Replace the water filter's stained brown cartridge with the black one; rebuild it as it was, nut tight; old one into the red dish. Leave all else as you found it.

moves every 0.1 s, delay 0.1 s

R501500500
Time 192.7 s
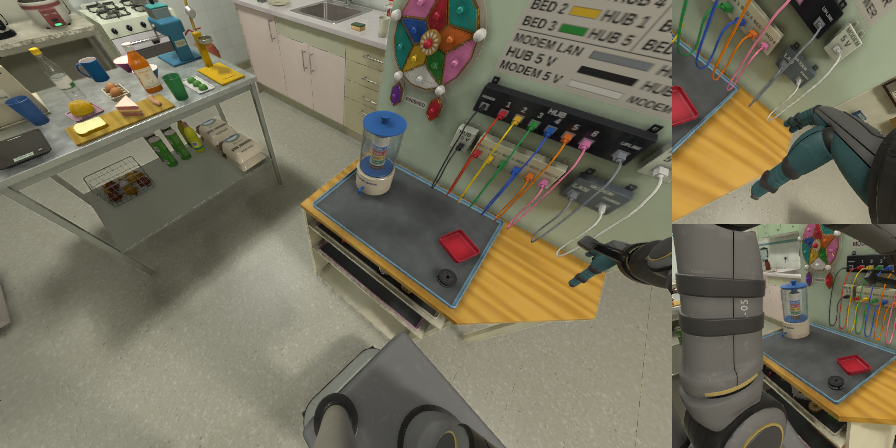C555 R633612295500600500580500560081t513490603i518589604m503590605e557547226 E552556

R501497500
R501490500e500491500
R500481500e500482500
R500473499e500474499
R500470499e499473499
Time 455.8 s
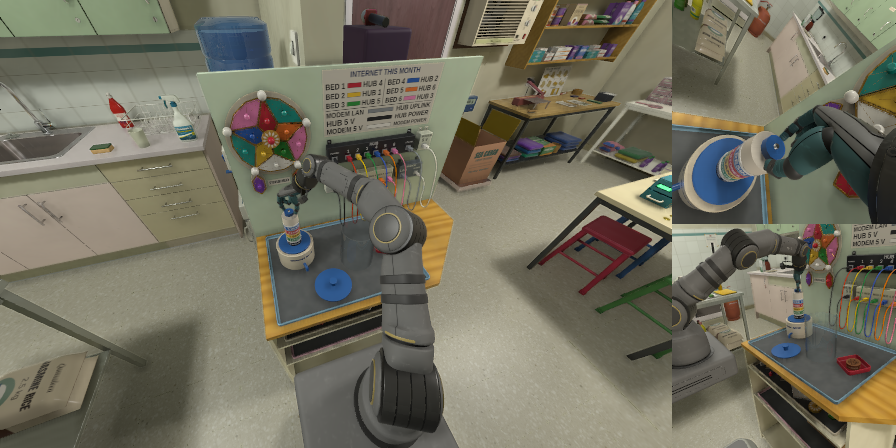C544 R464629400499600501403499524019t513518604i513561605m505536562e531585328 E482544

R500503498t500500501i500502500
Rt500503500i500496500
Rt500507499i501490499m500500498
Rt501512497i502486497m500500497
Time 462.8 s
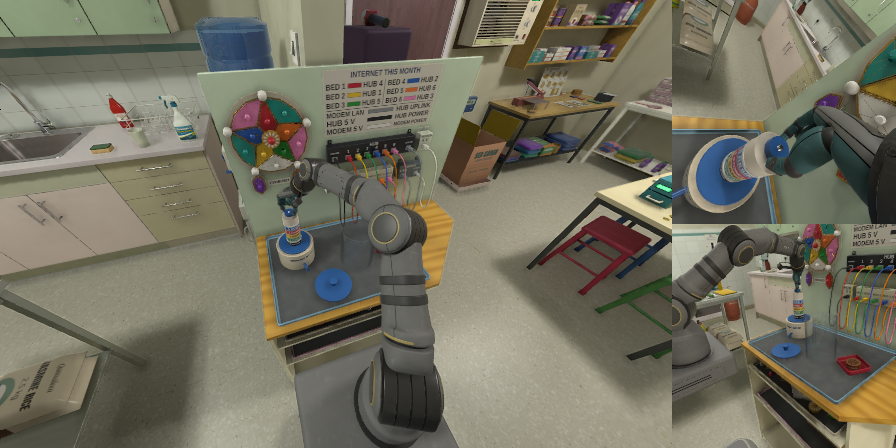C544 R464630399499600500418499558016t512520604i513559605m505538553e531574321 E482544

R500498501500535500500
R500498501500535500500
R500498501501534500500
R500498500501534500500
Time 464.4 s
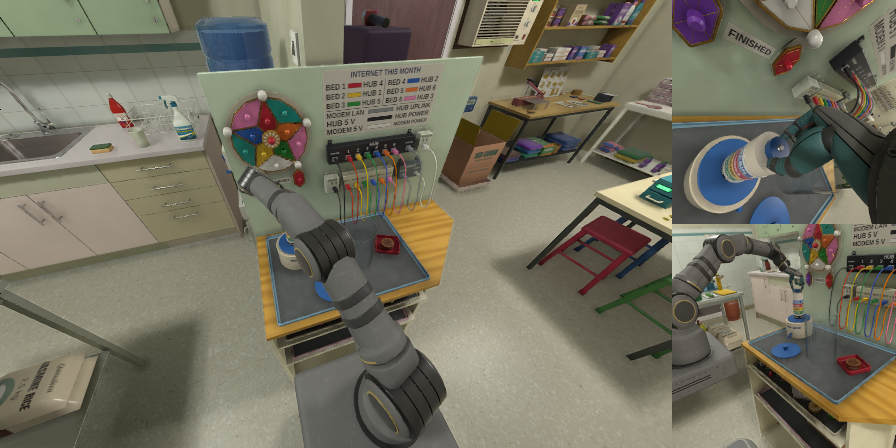C544 R464630399500600501561499579015t510521604i513559605m505538553e498579314 E482544

hold
hold
hold
hold
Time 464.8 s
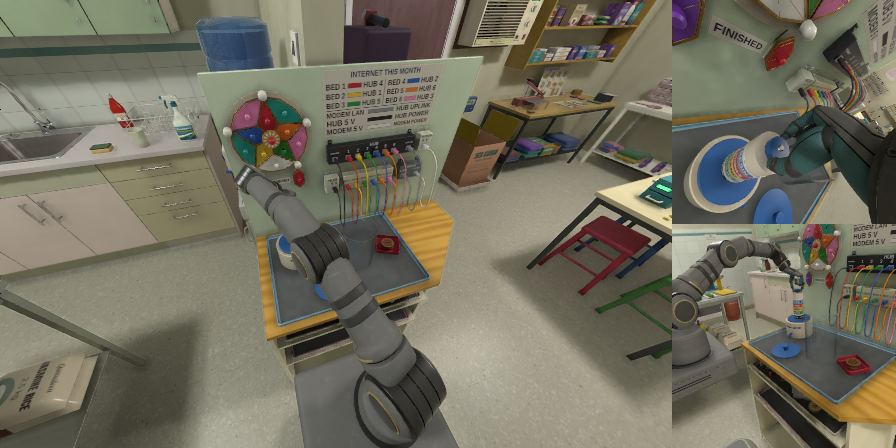C544 R464630399500600500566500575015t511521604i513559605m505538553e496582315 E482544

Rt506513497
R501500500
hold
hold
R501500500500498500500t503508499i500493499
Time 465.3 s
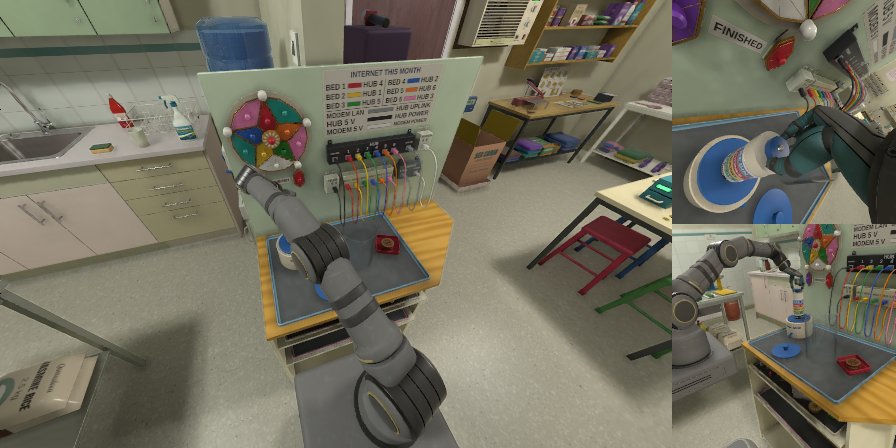C544 R464630399500600500566500575015t512520604i513559605m505538553e496582315 E482544

R501500500500492500500t500501500i500499500
R500500498500473500500t500499500i500501500e522469489
R500499497501453500500t500499500i500501500
R500497498502438499500t500498500i500502500
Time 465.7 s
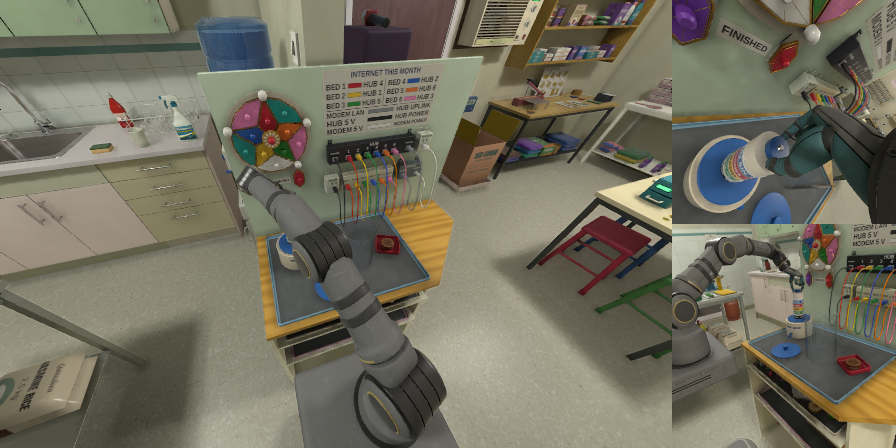C544 R464630399500600500558500581017t511519605i512560605m505538553e499578314 E482544

R501496501503432499500t499497500i501502500
R500495504503431500500t500493500i501505500m500499503
R502493506503432501500i501505500m500499506
R504494505502432502500t501496500i500503500m500499506
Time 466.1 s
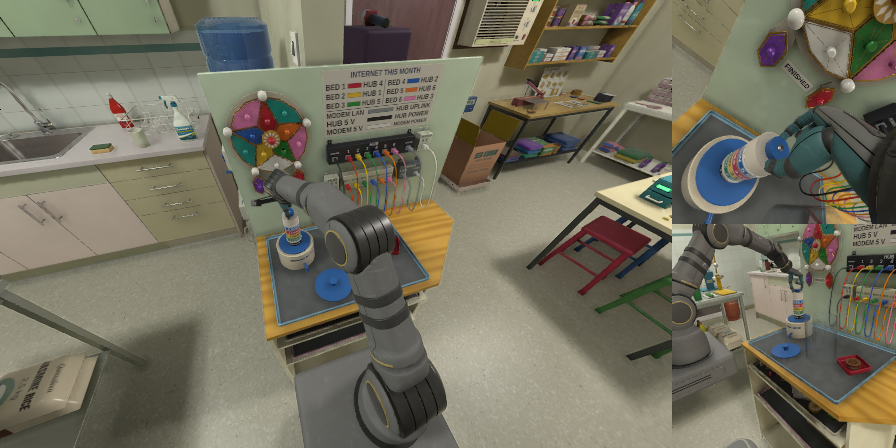C544 R464629399500600503474497596024t512514605i513565605m505537555e519566311 E482544

R506496504501432502500t501504500i500498500m500500506
R506501502499431501500t501507500i500495500m500500504
R504507500498432499500i500495500
R501508499497448498500t500505500i500495500
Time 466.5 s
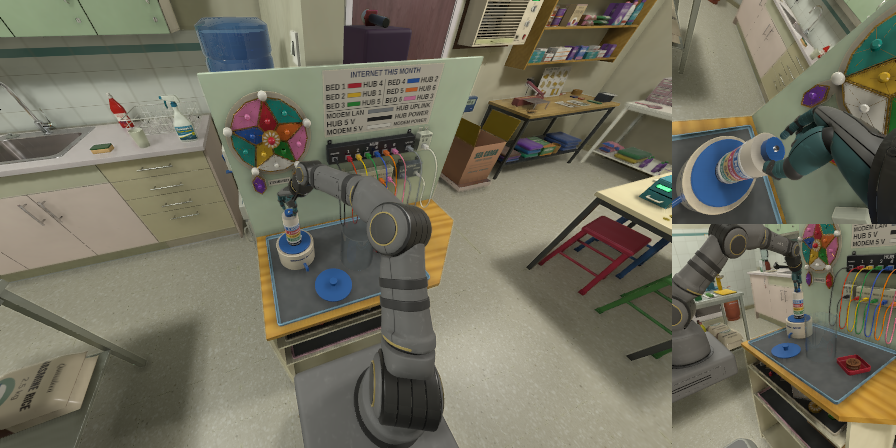C544 R465629400498600503417497555022t513516605i513565605m505536561e532574321 E482544

R498506498498471498500t500504500i500495500
R498501498t500504500i500501500
Rt500502500i500499500
Rt501507498i501493499m500500499
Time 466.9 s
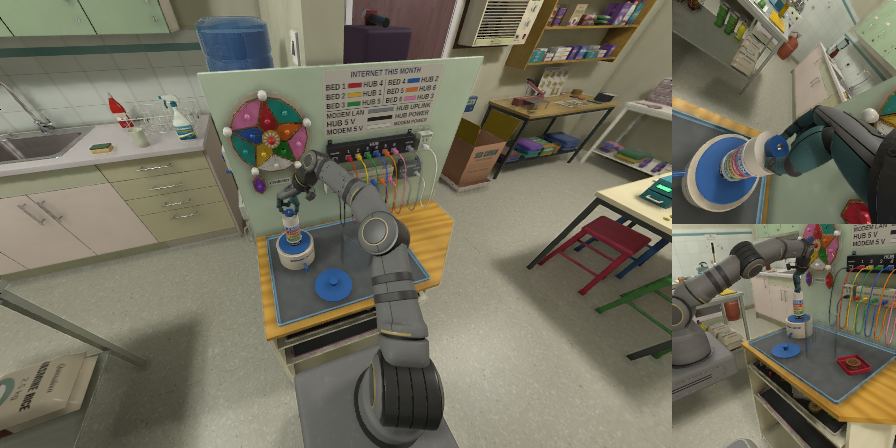C544 R464630399500600501401499513017t513520605i512562605m505536562e529588330 E482544

Rt501510497i501489498m500500497
Rt501507498i501493499
Rm500500497
Rt502508499m500500497
R500499500500501500500
R500500500500506500500t502509498m500500497
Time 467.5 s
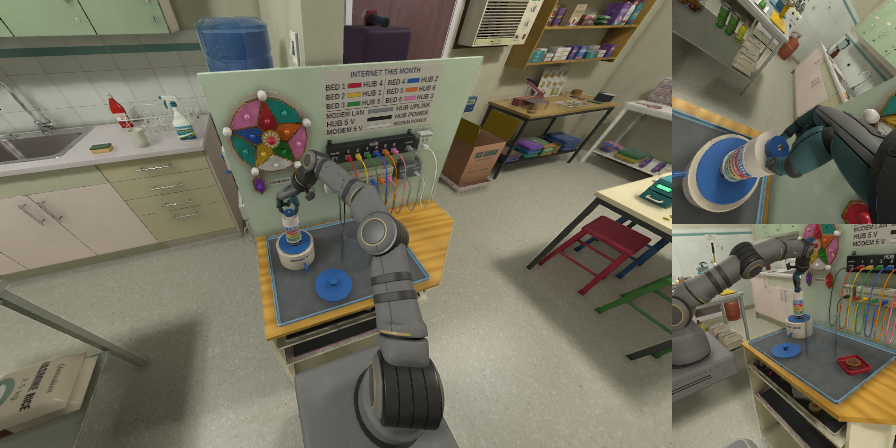C544 R464630399500600501401500513016t512520604i513560605m506536558e528588330 E482544

R500500500500512500500i500493499
R501500500500521500500m500500497e514480490
R501500500500528500500t502510498i501492498
R501499500500533501500t503512497i501491497m500501498
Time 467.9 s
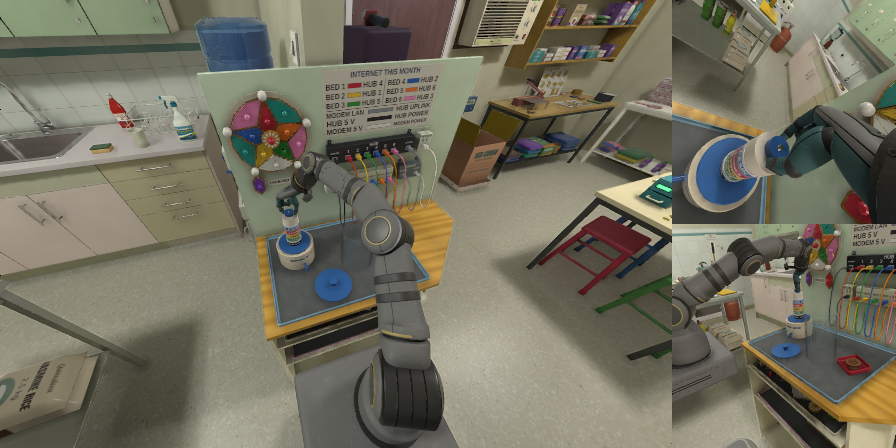C544 R464630399500600500403500525016t511520604i513560605m506536555e530585328 E482544

R501499500500535501500t503513497i501489497
R501498501500535501500t504514497m500501499
R500498501500533501500
R500500500500493500500
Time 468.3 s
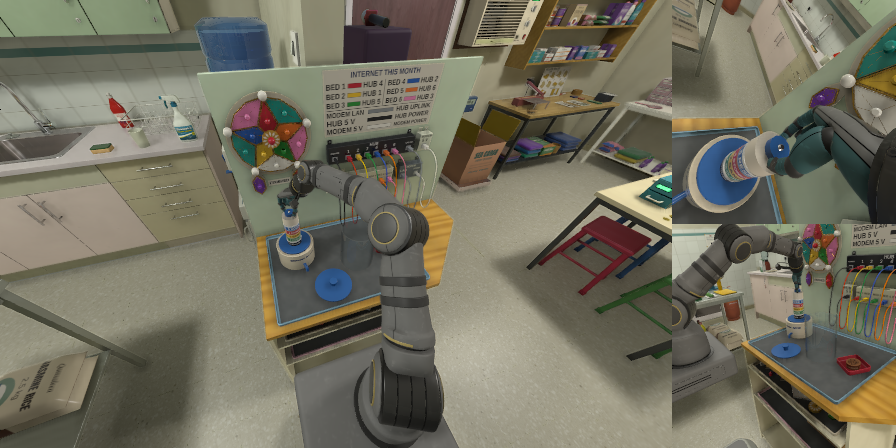C544 R464630399499600500421499561015t510521604i513560605m506537553e531574321 E482544

hold
Rt507514497
hold
Rt502513497
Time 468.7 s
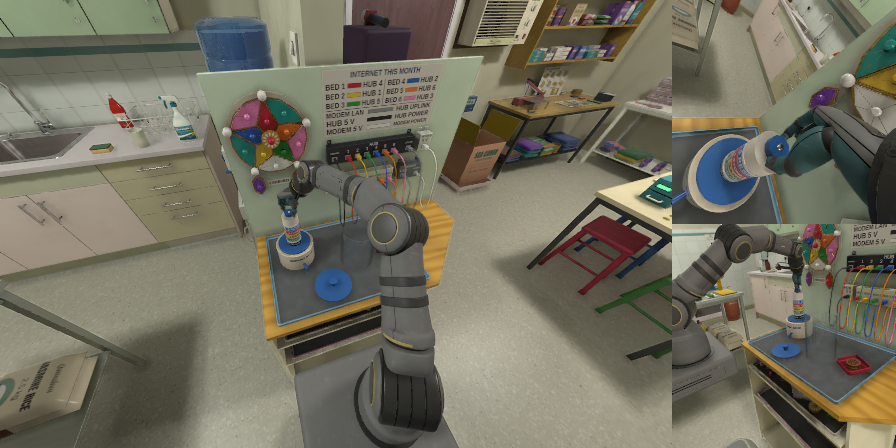C544 R464630399499600500417499556015t513521604i513559605m506538553e531575322 E482544

R500499500500501500500
R500499500500506500500
R500498500500511499500
R500498500500515500500
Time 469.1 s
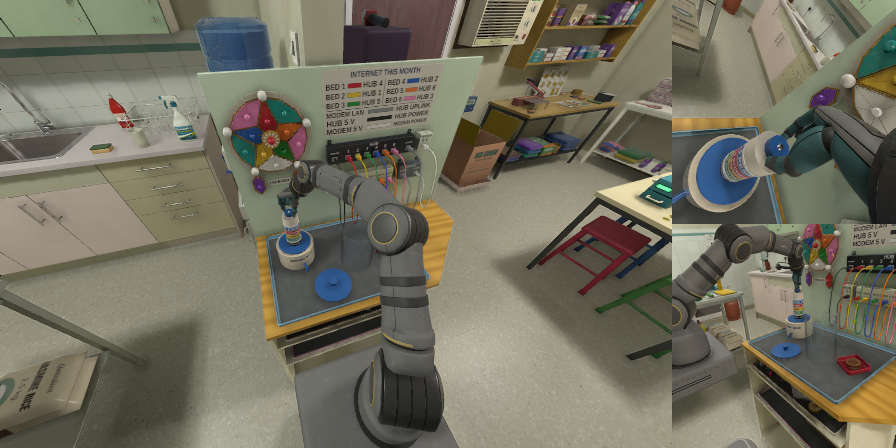C544 R464630399500600500418499557015t513521604i513559605m506538553e531575322 E482544

R499498501500517500500
R500499501500519501500
R500499501500518500500
R501499500500495500500
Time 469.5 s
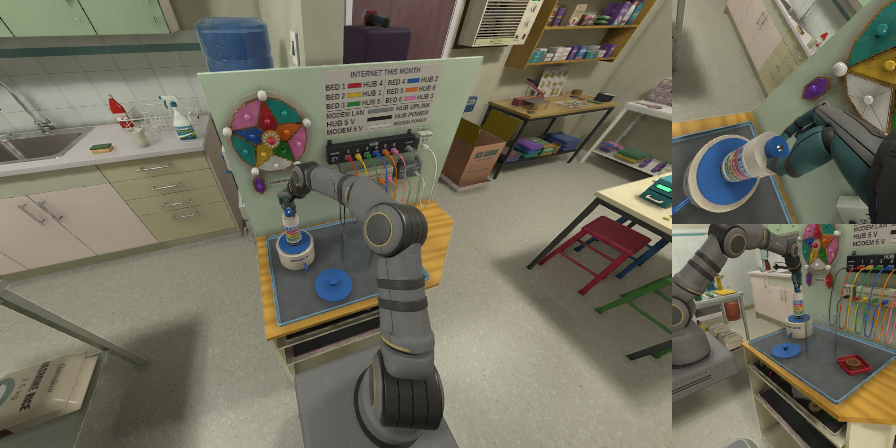C544 R464630399500600500433500574016t510520604i513559605m506538553e527570318 E482544

hold
Rt507514497
hold
hold
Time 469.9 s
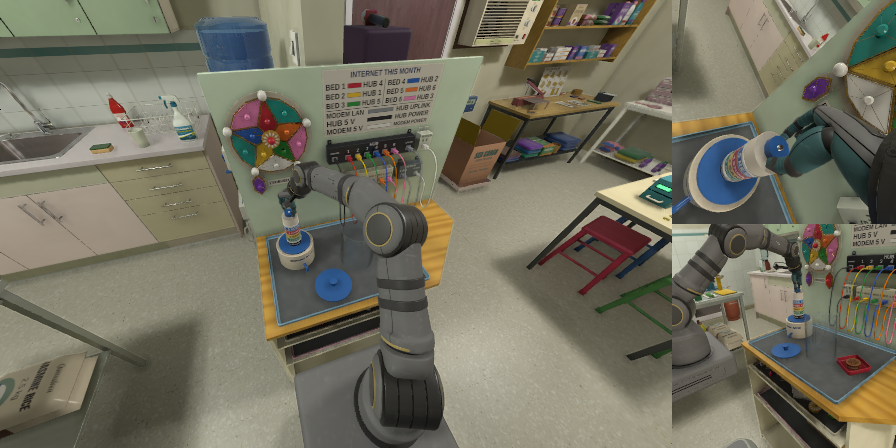C544 R464630399500600500427500569016t512520605i513559605m506538553e529572319 E482544

Rt502508498i500494499
Rt500501500i500499500
Rt500499500i500501500
Rt500498500i500501500
Ri500502500
Rt501498500i500502500
Rt501494500i500506500m500499503
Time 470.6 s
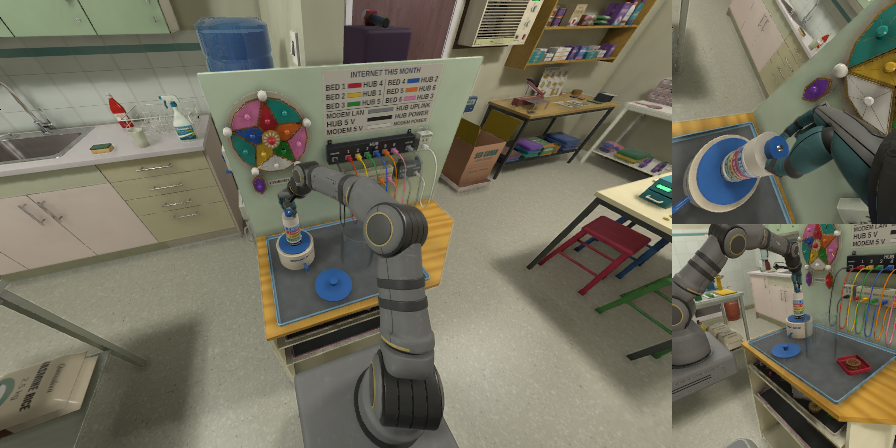C544 R464630399500600500427500569020t511518605i513562605m506538553e529572319 E482544

Ri500504500m500499506
Ri500502500m500498506
Rm500500505
Rt501500500m500500504
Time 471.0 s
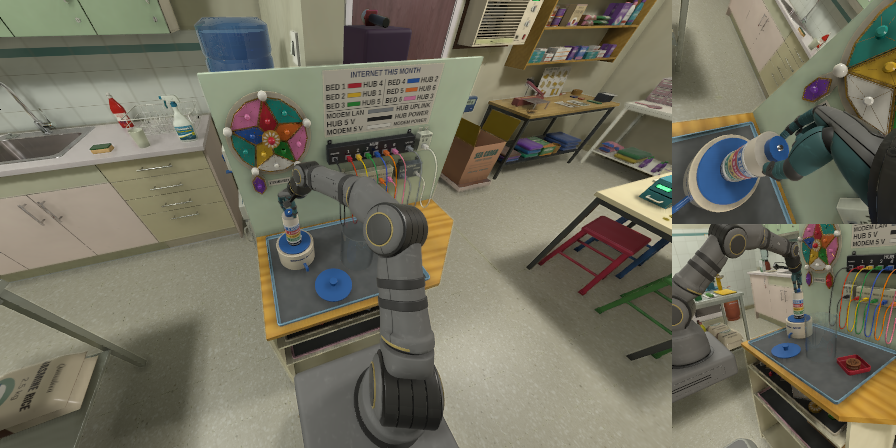C544 R464630399500600500427500569026t512512605i513566605m506536559e529572319 E482544

R500497500
R500493500t501496500i500505500
R500487500t500490500i500510500
R501483500t500486500i500514500m500500501
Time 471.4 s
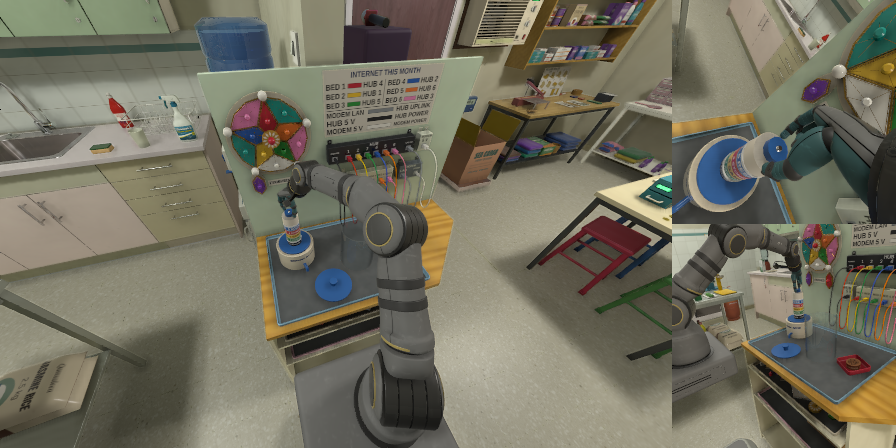C544 R464629399500600500427500569029t513511605i513568605m506536562e529572319 E482544

R501480500
R501482500
R500486500
R500492500t500499500
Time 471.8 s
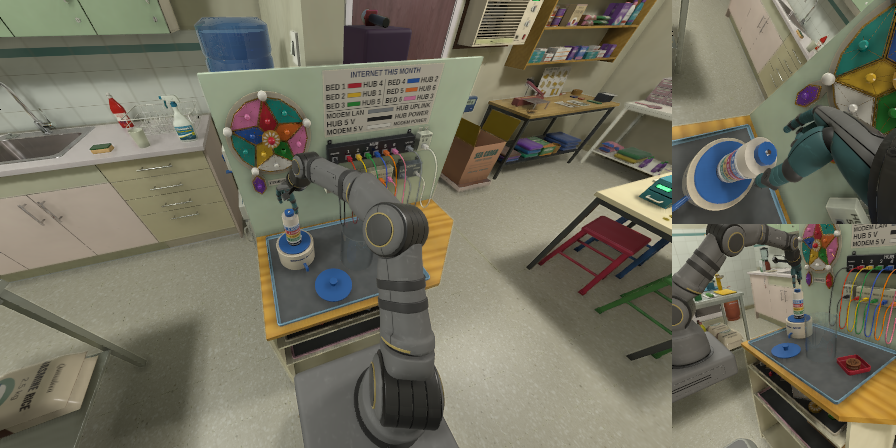C544 R464622399500600500427500569048t513498605i513581605m506536562e529570318 E482544

R500496500
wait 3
Ri500501500
Rt500498500i501503500m499501508
Rt500495500i503505500m499507525
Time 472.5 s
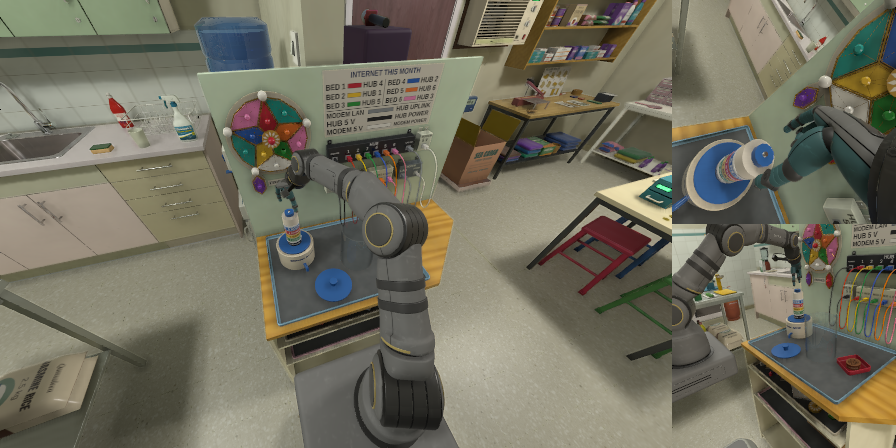C544 R464621399500600500427500569049t513497605i513581605m505536563e528570318 E482544

Rt500493499i504506499m498529539
Rt500494499i504505499m499546533
Rm499542517
Rm499528503
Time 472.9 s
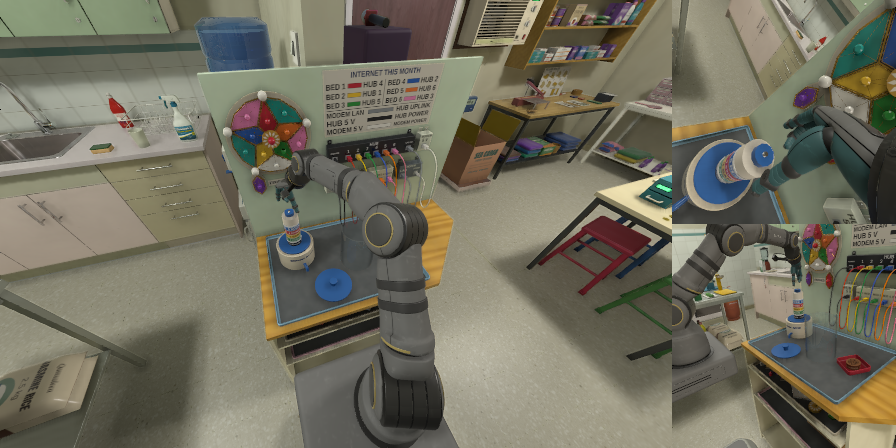C544 R464621399500600500427500569070t513491604i517586605m504561602e528570318 E482544

Rm500513499
hold
R501499501
R501497501
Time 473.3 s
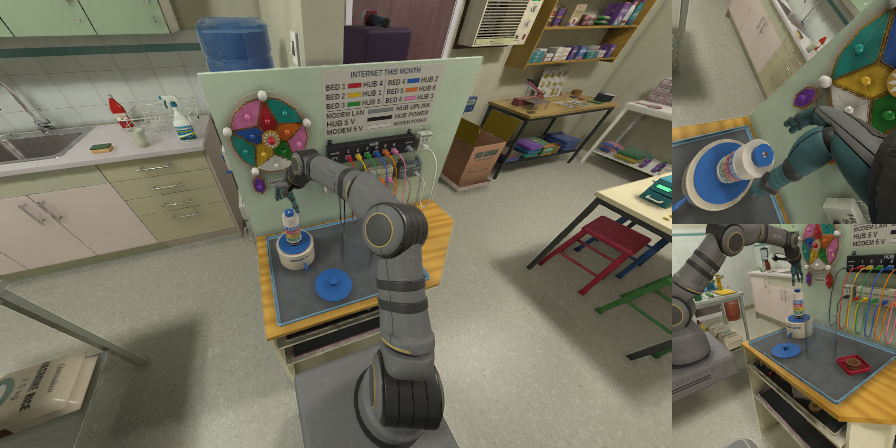C544 R464621399500600500427500569081t513490603i518589604m503589605e528570318 E482544

R504496500501502500500t500510501i500495501m500494500
R509496497502505500500t500515501i500490501m500489500
R517497495503511500500t500515501i500488501m500488500
R523499493504516500500t500513500i500488500m500488500
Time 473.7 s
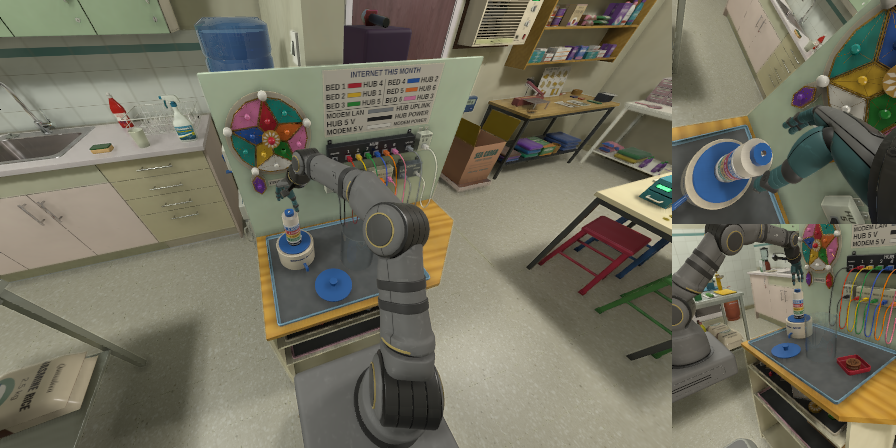C544 R465620399500600501429499570073t513498604i518583605m504584605e529569317 E482544

R526501493505519500500t500514500i500489500m500488500
R526502493506521500500t500513500i500489500m500488500
R525503493506521500500t500511500i500489500m500488500
R523503493506522500500t500503500i500488500m500489500
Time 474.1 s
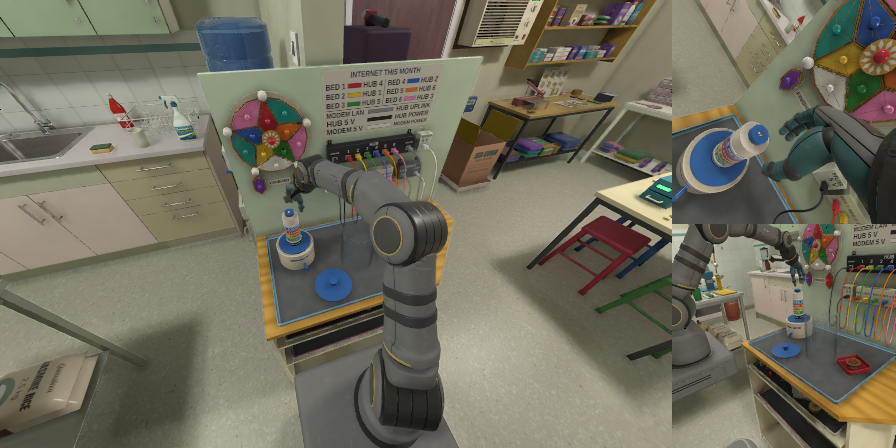C544 R473621397501600507445495584042t513514604i518569606m504568605e530561307 E482544

R522504493506522500500t500502500i500494500m500495500
R521504494506522500500
R521504494506522500500t500504499i500497499m500499499
R520504495506522500500t500501500i500498500m500498500
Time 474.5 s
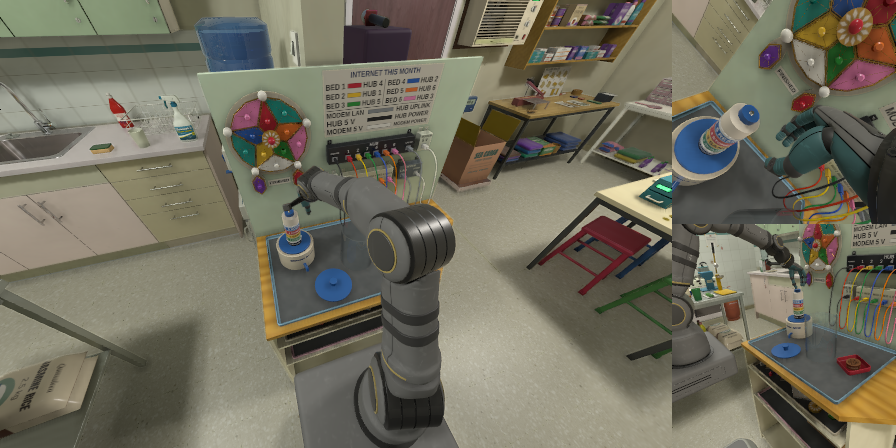C544 R481622395503599514469488594028t513519604i518559606m504559605e526556298 E482544

R520504495506522500500t500501500i500498500m500499500
R519505495506522500500t500506499i500495499m500498500
R520505495506522500500t500501500i500499500m499500500
R519506495506522500500i500501500m500499500
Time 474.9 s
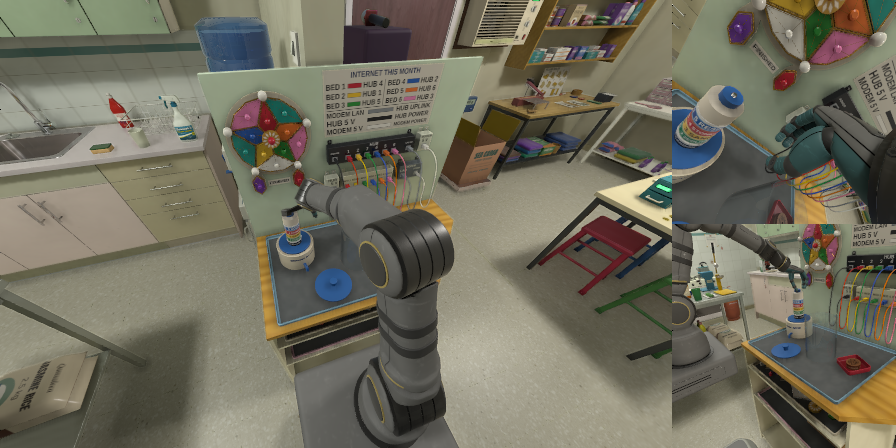C544 R489624392508598520498480598020t513523604i518555605m504557605e522554292 E482544

R519506495506522500500
R519506495506522500500
R520507495506522500500i500501500
R520508495506521500500
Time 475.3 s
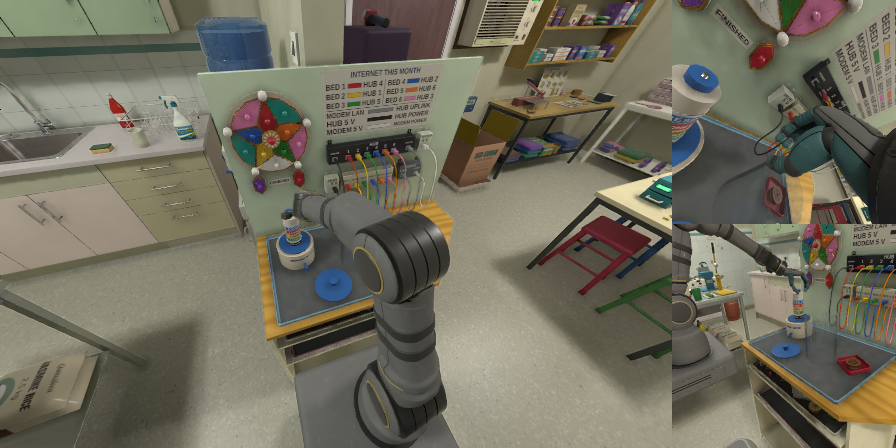C544 R496626390514596524523473593022t513522604i518557605m504557605e520555292 E482544

R520509495506521500500
R521510495506522500500
R521511495506522500500
R522513495506522500500
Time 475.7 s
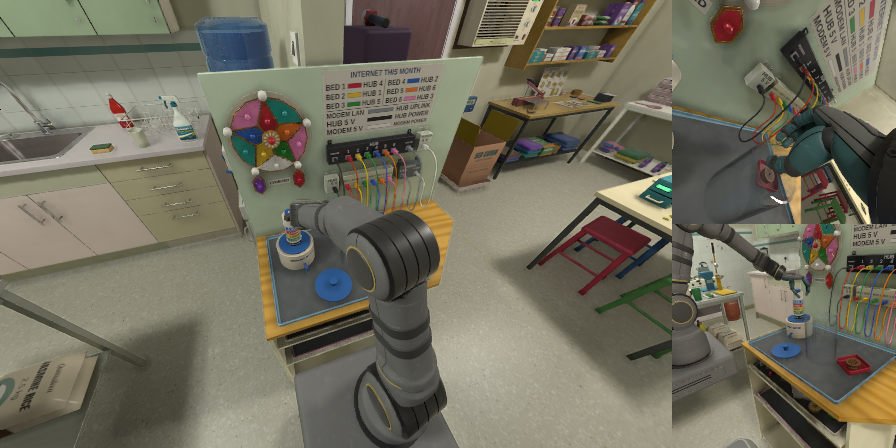C544 R502629389520594526544467584023t513522604i518557605m504557605e519555293 E482544

R522515495506520500500
R521517495505517500500
R517519496503512500500
R514521497
